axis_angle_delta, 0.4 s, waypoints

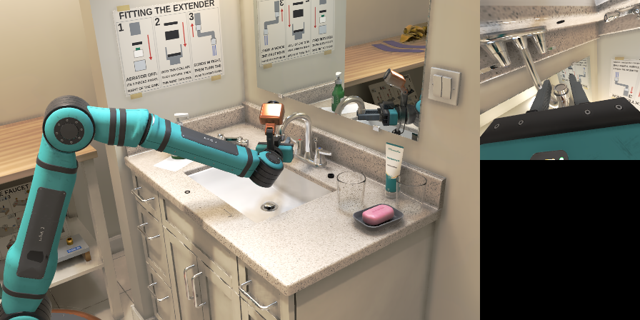R 726 562 107, 8 100 0, -100 8 0, 36. Base. Camera 927 -971 733, -20 89 -41, 98 19 -6

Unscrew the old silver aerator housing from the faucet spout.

position: 0.1 -0.2 -0.2; rotation: 0.00 0.02 1.00 21.5; gripper: 0.4
base: 0.0 0.0 0.0
